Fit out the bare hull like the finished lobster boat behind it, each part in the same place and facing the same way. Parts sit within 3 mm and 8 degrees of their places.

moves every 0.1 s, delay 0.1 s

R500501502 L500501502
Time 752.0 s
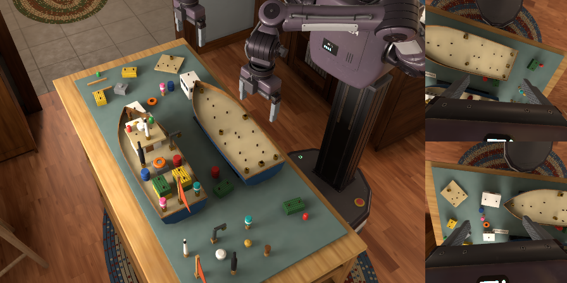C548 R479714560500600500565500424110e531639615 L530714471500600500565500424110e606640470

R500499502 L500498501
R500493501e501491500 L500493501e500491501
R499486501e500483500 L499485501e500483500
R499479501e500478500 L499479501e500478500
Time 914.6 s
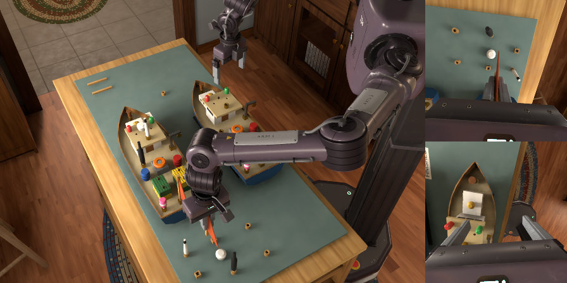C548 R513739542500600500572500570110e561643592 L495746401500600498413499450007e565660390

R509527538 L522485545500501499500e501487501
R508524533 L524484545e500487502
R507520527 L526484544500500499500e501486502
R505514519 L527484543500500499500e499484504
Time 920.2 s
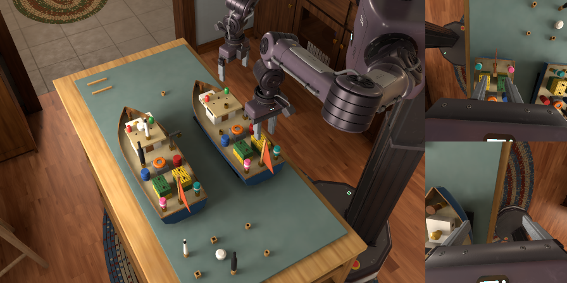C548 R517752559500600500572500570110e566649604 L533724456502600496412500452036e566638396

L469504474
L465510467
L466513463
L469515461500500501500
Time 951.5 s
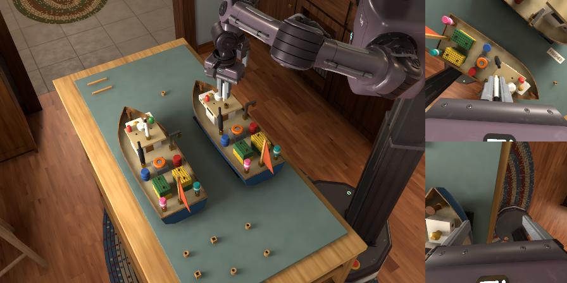C548 R517752560500600500572500570110e566649604 L507726500500600500414500552011e542634438

L506517517
L504511510
L503506505
L502503502
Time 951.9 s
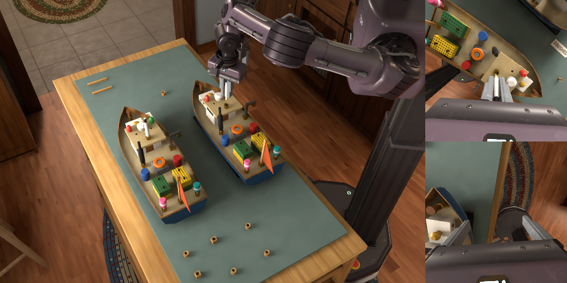C548 R517752559500600500572500570110e566649604 L509731505500600500414500552011e540637442

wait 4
L501501499
L501501498
L501501498
hold
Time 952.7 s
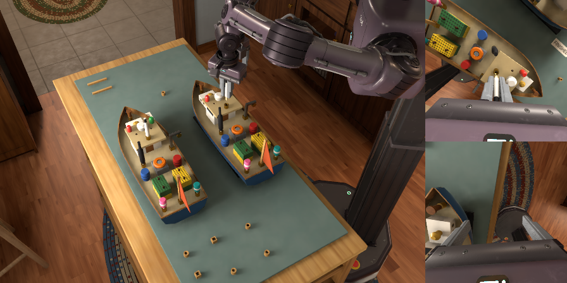C548 R517752559500600500572500570110e566649604 L508731505500600500414500552011e540637442

L501501499
hold
L501503499
L501508499
L501511499
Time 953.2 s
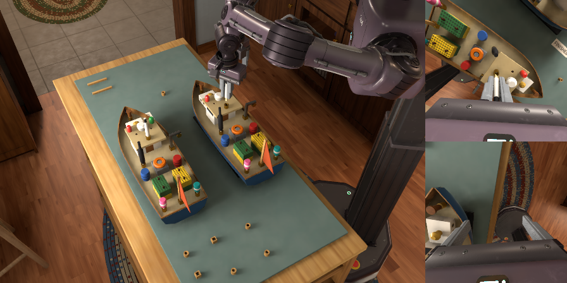C548 R517752559500600500572500570110e566649604 L508733505500600500414500552011e540638442

L501510499
L501507499
L501506499
L501508500
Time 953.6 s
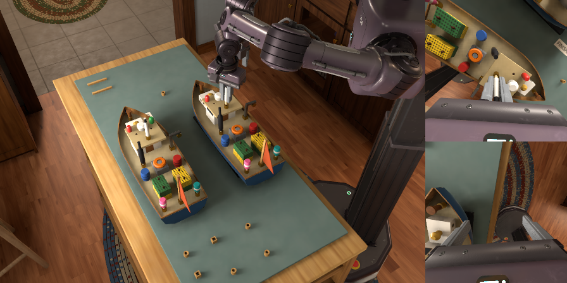C548 R517752559500600500572500570110e566649604 L508736505500600500414500552011e539640442

L501511500
L501511499
L501506499
hold
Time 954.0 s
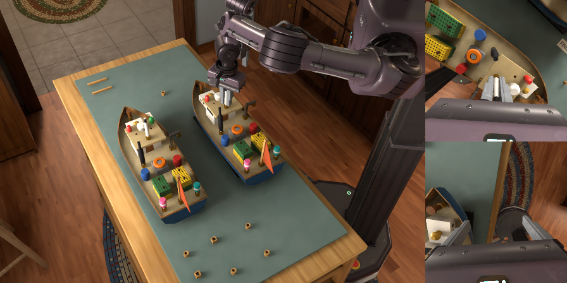C548 R517752559500600500572500570110e566649604 L508740505500600500415500552011e538642443

hold
L502502499500499500510
hold
L501502499500500500500
hold
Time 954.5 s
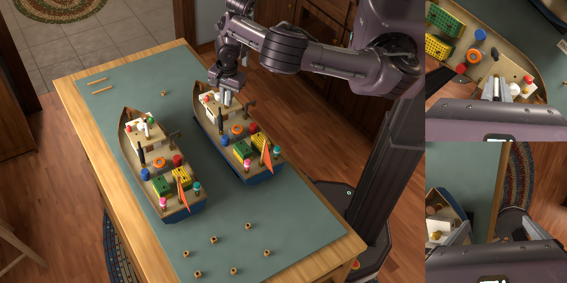C548 R517752559500600500572500570110e566649604 L508740505500600500414500551016e538642442

hold
L502500500
L502498500
L501492500
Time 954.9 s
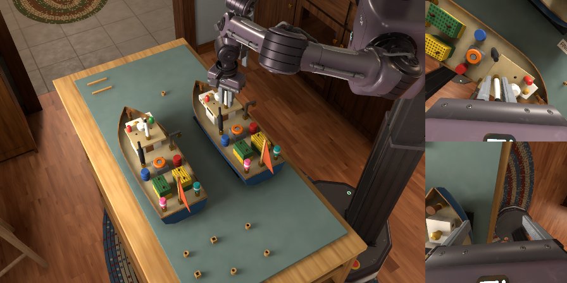C548 R517752559500600500572500570110e566649604 L508740505500600500414500551021e538642442

L501484500500500500540
L502475499500500500540e506484500
L502466499500500500540
L502459500500500500540
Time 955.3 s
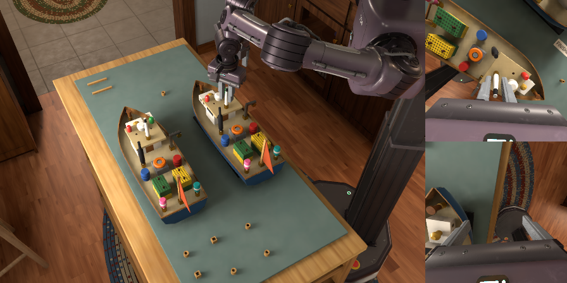C548 R516752559500600500572500570110e566649604 L508731505500600500414500551021e541636441

L504461500500500500540e510480501
L508473501500500500540e511480503
L514487503500500500540e509484504
L524497506500500500540
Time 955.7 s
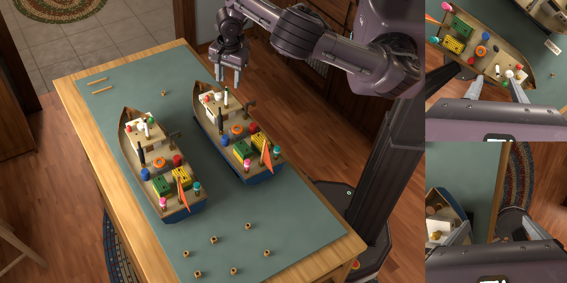C548 R517752559500600500572500570110e566649604 L511717506500600500414500551061e546627441

L535504510500500500540
L542510512500500500540
L546513513500500500535
L547513513e497503509
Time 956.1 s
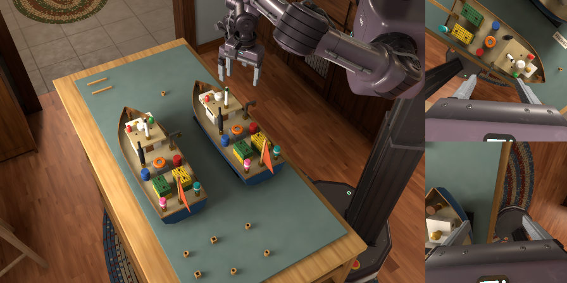C548 R517752559500600500572500570110e566649604 L526719510499600500414499551097e545628441

L544512512e497502512
L538511510e497503512
L530509508500500499500
L521506505
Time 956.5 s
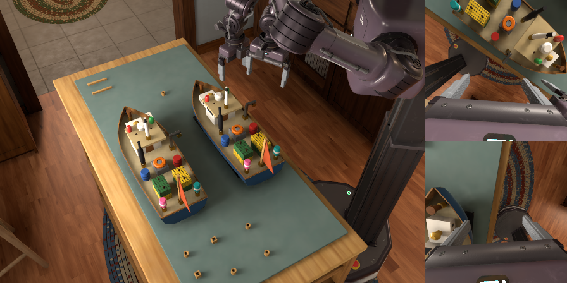C548 R517752560500600500572500570110e566649604 L543724515499600500414500551110e544629446

L513504503
L507503501
hold
hold
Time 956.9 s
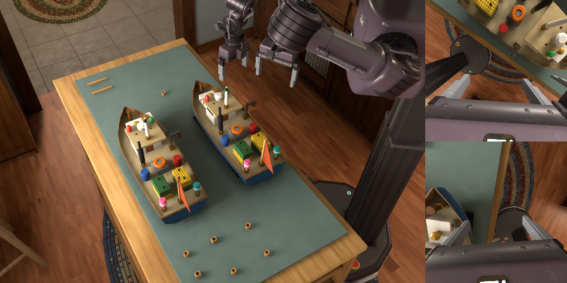C548 R517752560500600500572500570110e566649604 L548725517500600500414500551110e543630447

hold
hold
hold
hold
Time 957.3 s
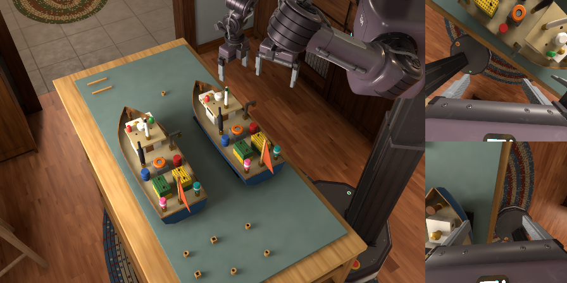C548 R517752559500600500572500570110e566649604 L548725517500600500414500551110e543630447

hold
hold
hold
hold
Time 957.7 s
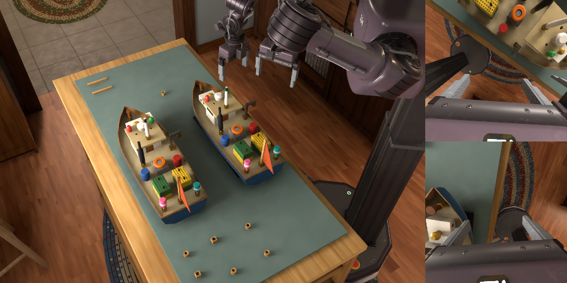C548 R517752559500600500572500570110e566649604 L548725517500600500414500551110e543630447

done
